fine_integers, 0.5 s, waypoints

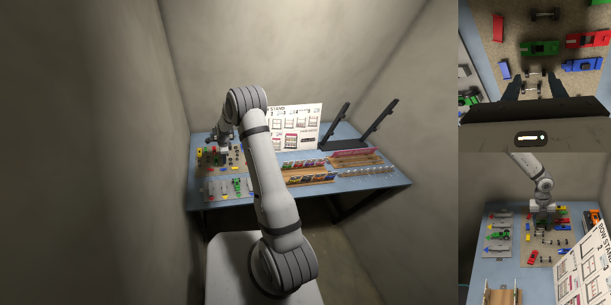R 614 146 845, -1 0 -100, 100 6 -1, 51. Base. Head -3 48. Camera 3 146 1563, 67 -3 -74, -5 -100 0
61427,14567,84509,-21465,-22866,108,5114,0,0,0,-517,8311

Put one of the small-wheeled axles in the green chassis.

61694,14488,81840,-21280,-23028,127,3314,-13,0,0,-516,8308
